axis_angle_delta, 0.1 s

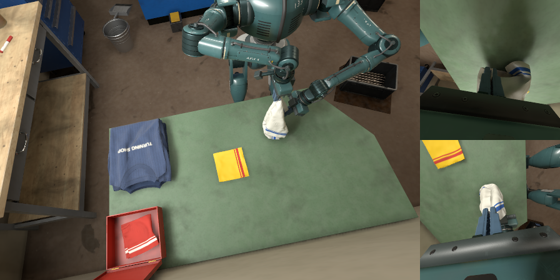R 421 -74 1095, 1 2 -100, -100 -1 -1, 4. L 391 20 873, 0 -51 -86, 100 1 0, 2. Base. Camera 876 -348 1843, -39 -2 -92, 14 99 -8

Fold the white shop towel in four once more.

right position: 0.9 -0.9 0.8; rotation: -0.88 0.27 0.39 0.1; gripper: 0.6
left position: 1.1 2.6 2.9; rotation: 0.99 0.03 -0.13 3.8; gripper: 0.0
base: 0.0 0.0 0.0
